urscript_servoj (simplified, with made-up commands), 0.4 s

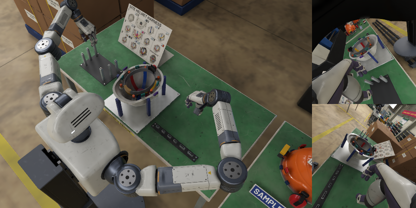R joints 99 48 -98 95 119 -59 -41, 550 -148 1063, 0 0 -100, 17 98 0, 45, tips 15 17 124, 24 77 125, 6 77 126, -10 41 66, -21 39 60. L joints 88 64 -76 34 116 -107 -104, 499 600 1064, 0 0 -100, -18 98 0, 45, tips 15 -17 124, 24 -77 126, 6 -76 125, -10 -40 66, -21 -39 59. Torso joints 729. Base. Camera -74 -484 2113, 41 39 -83, 69 -73 0
right: servoj([1.7302, 0.8462, -1.7098, 1.6499, 2.0787, -1.0265, -0.7229])
right: rq_move(135)
right: set_thumb([0.015, 0.017, 0.124])
right: set_index([0.024, 0.077, 0.125])
right: set_middle([0.006, 0.077, 0.126])
right: set_ring([-0.010, 0.041, 0.066])
right: set_little([-0.021, 0.039, 0.060])
left: servoj([1.5359, 1.1257, -1.3277, 0.5899, 2.0168, -1.8762, -1.8090])
left: rq_move(137)
left: set_thumb([0.015, -0.017, 0.124])
left: set_index([0.024, -0.077, 0.126])
left: set_middle([0.006, -0.076, 0.125])
left: set_ring([-0.010, -0.040, 0.066])
left: set_little([-0.021, -0.039, 0.059])
set_torso([0.729])
set_base([0.000, 0.000, 0.0000])

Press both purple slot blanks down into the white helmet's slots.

right: servoj([1.7352, 0.8518, -1.7131, 1.6500, 2.0829, -1.0324, -0.7265])
right: set_little([-0.022, 0.039, 0.059])
left: servoj([1.5376, 1.1270, -1.3267, 0.5929, 2.0186, -1.8766, -1.8049])
left: rq_move(138)
set_torso([0.728])
set_base([0.000, 0.000, -0.0004])
